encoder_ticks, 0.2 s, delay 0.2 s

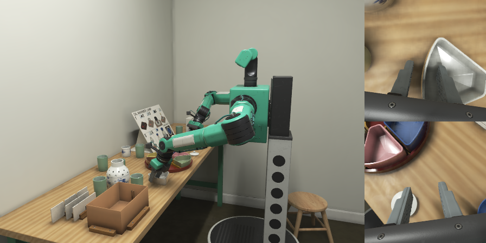R joints 85 42 -101 137 -133 58 54, 438 -33 96, 37 48 -80, 80 -60 0, 40. L joints 87 97 -109 122 -107 44 12, 457 477 30, 44 -15 -89, -32 -95 0, 36. Torso joints 584. Base. Camera -59 1612 559, 30 -93 -20, -95 -31 -1
3015,2521,900,3605,539,2710,2661,40,3043,3147,804,3435,826,2548,2180,36,584,0,0,2048

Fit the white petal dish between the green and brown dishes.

3015,2521,900,3606,539,2710,2661,40,3043,3146,804,3434,827,2548,2180,0,584,0,0,2048
